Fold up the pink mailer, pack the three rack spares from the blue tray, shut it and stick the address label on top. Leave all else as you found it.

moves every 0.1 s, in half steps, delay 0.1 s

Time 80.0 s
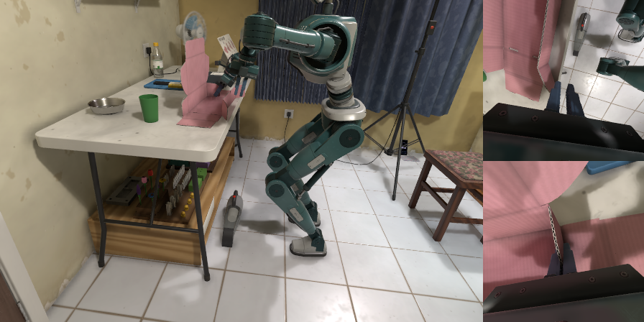C528 R469603626447584507513500599002e534538686 L499580546479598503597521486012e512515470

R504526500 L480554482500504502500
R504528501 L478566483500504504500
R504532502 L480570484500502504500
R504534501 L487564490501502506500
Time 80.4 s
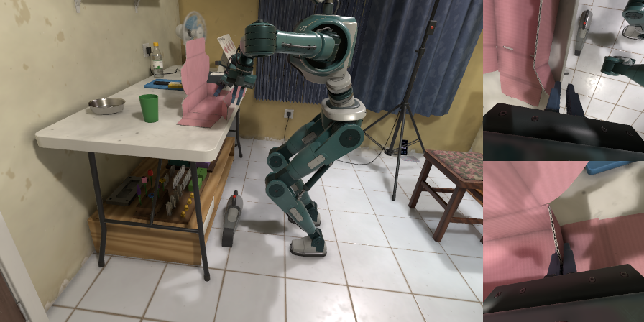C528 R469603626446584507513500599002e534538686 L495592542477597504596523484012e513522467

L491550495
L491536495500500502500e500510498
L470520484
L448508474
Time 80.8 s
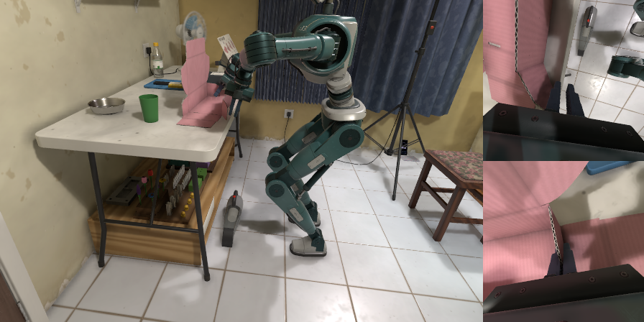C528 R469603626446584507513500599002e534538686 L493601541475597504595525483012e513525467

L441502479
L445500493500500500503
L456500503500500500503
L470500506500500498500
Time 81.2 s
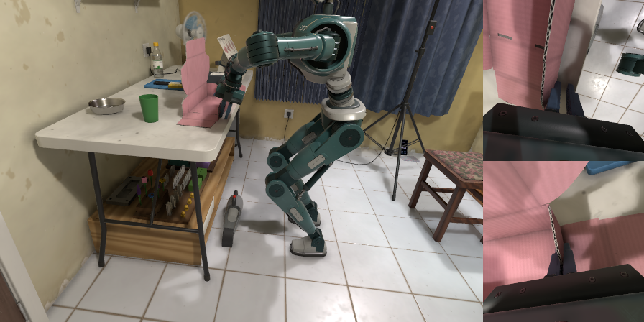C528 R469603626446584507513500599002e534538686 L481602537475597504595525483015e513525467

L484502504
L492502501
hold
hold
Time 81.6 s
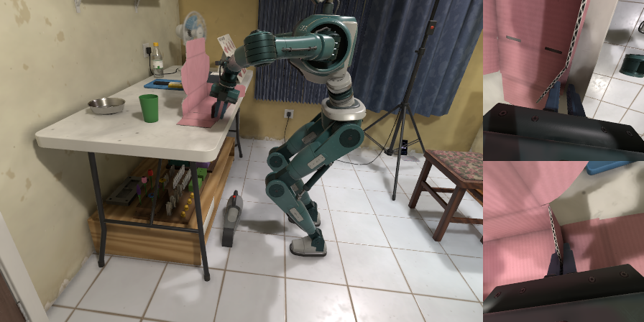C528 R469603626446584507513500599002e534538686 L479602538476597504595525483015e513525467

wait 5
L496504500
hold
L498502500500500498500
L498502500
hold
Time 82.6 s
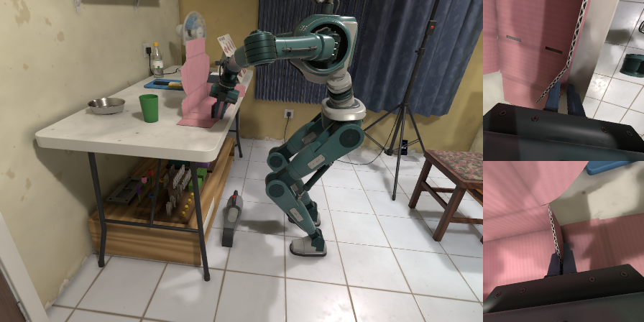C528 R469603626446584507513500599002e534538686 L479602538476597504595524483015e513525467

L493502505
L486502514500500496500
L481502523499500492515
L481500528499500490500
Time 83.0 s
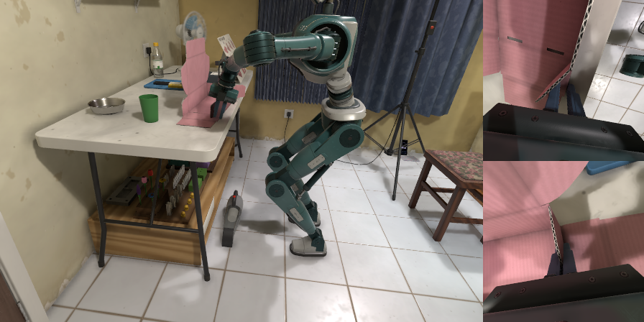C528 R469603626446584507513500599002e534538686 L477602539478597504596523483015e511525470

L484500534498500486526
L490500537496500482500e471494544
L500500534496500482524e473494544
L508500529498500484500e482496532
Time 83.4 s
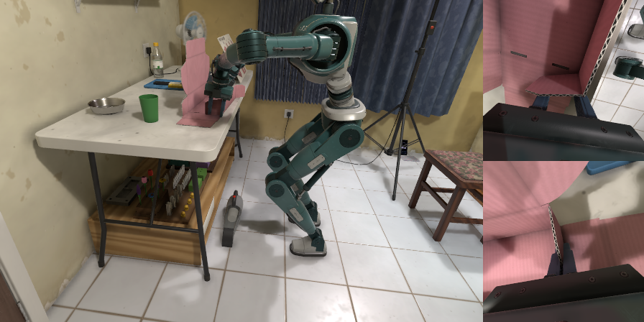C528 R469603626446584507513500599002e534538686 L475602545487599502598513483044e506525477

L509500523499500488509
L507502521499500492500
L505500526499500494496
L510502529
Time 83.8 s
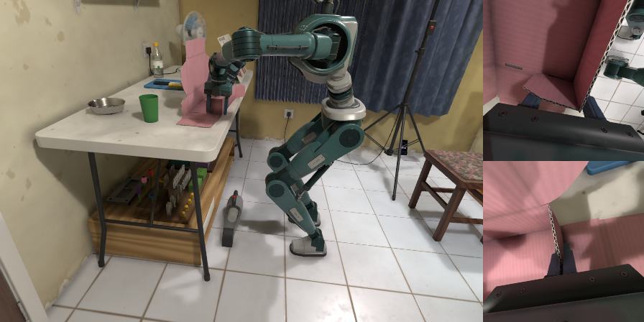C528 R469603626446584507513500599002e534538686 L477601551495600501598505483062e503524483

L512502535500500500486
L515502538
L514502535500500500477
L509502525
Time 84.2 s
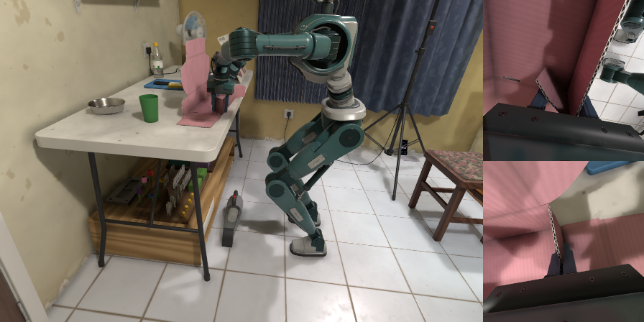C528 R469603626446584507513500599002e534538686 L480601558496600501598504483040e500525489

L504502518500500498479
L497502510
L493500507
hold
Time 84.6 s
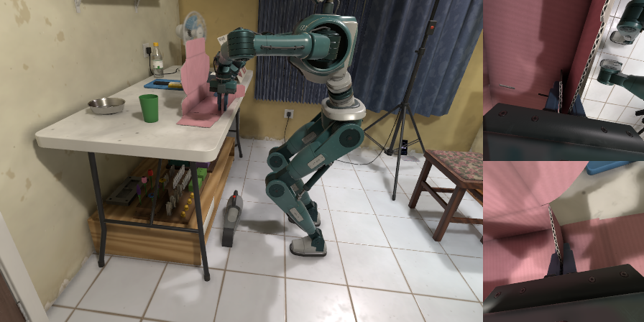C528 R469603626446584507514500599002e534538685 L481601561497600500599503483015e499525491

R504534500
hold
hold
L498502500500500500500
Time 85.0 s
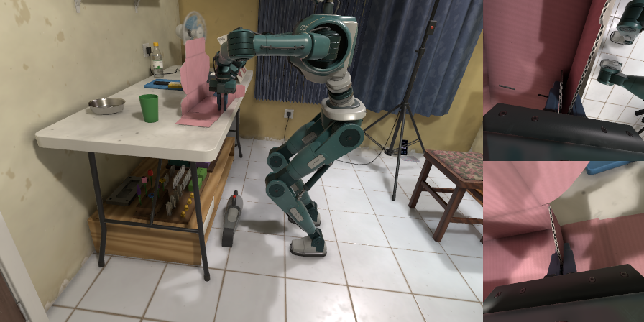C528 R469603626446584507514500599002e534538685 L481601561497600500599503483015e499525491

hold
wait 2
L496502500500500500516
hold
hold
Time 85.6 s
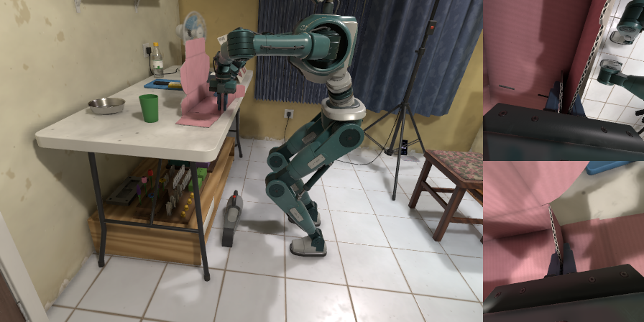C528 R469603626446584507514500599002e534538685 L481601561497600500599503483021e499525491

hold
L498496500
L498482498
L493464495500500502500
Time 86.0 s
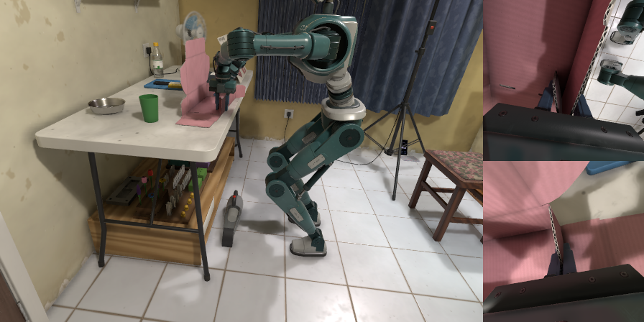C528 R469603626446584507514500599002e534538685 L481600561497600500599503483031e499524491

L489448493500500502497
L485436490502498500500
L480430488506494499500
L476438483510486499500
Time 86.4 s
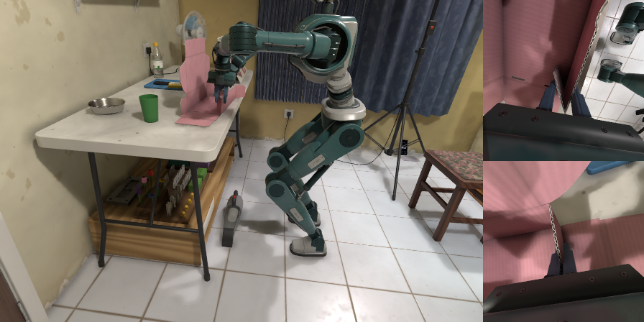C528 R469603626446584507514501599002e534538686 L479588559496600501599504484028e501519487

R504534502 L471462477517472494500e519492461
L469484474527460487472e524506453
L466498472532452482500
L464502472532448480500
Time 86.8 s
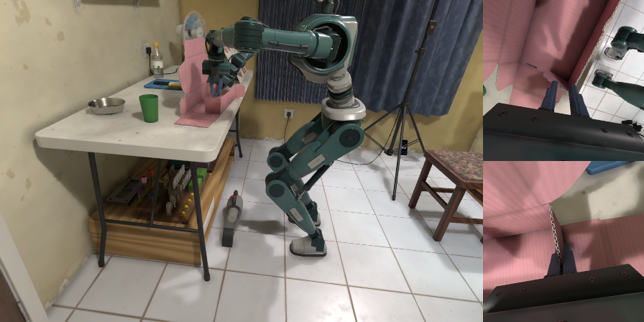C528 R469603626446584507514500599002e534538685 L473581554500599516600499507014e506520477

L464504472532448480500
L464502472532450480500
L462502470532450480500
L460502471532450482500
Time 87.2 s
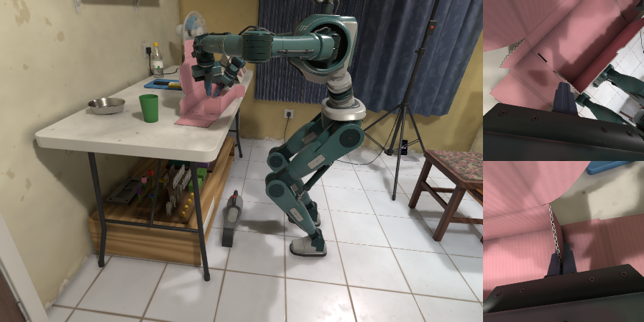C528 R469603626446584507514500599002e534538685 L467581549503593537591481538000e511524470

L460502471534450482500e530516466
L460502471534448480500
L458500469532448480500
L458500469532450482500
